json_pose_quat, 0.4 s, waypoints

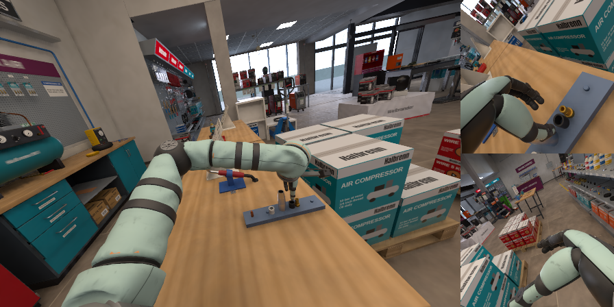R 385 -244 340, 73 58 -36, 57 -81 -14, 81, tips 13 -10 103, 18 89 104, 3 90 105. L 606 286 80, 0 0 -100, -76 -65 0, 34, tips 13 -16 104, 20 -63 105, 5 -62 105. Base. Head 47 12. Camera 204 68 436, 59 72 -37, 71 -68 -20
{"right": {"position": [0.385, -0.244, 0.340], "rotation": [0.224, -0.798, -0.213, -0.517], "gripper": 0.081, "thumb": [0.013, -0.010, 0.103], "index": [0.018, 0.089, 0.104], "middle": [0.003, 0.090, 0.105]}, "left": {"position": [0.606, 0.286, 0.080], "rotation": [0.000, -0.908, 0.420, -0.002], "gripper": 0.034, "thumb": [0.013, -0.016, 0.104], "index": [0.020, -0.063, 0.105], "middle": [0.005, -0.062, 0.105]}, "base": [0.000, 0.000, 0.000], "head": [0.823, 0.206]}

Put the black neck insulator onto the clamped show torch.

{"right": {"rotation": [0.223, -0.798, -0.213, -0.518]}, "left": {"position": [0.606, 0.285, 0.074], "rotation": [0.000, -0.908, 0.419, -0.004], "gripper": 0.035, "thumb": [0.013, -0.016, 0.105], "middle": [0.005, -0.063, 0.105]}, "base": [0.000, 0.000, -0.001]}
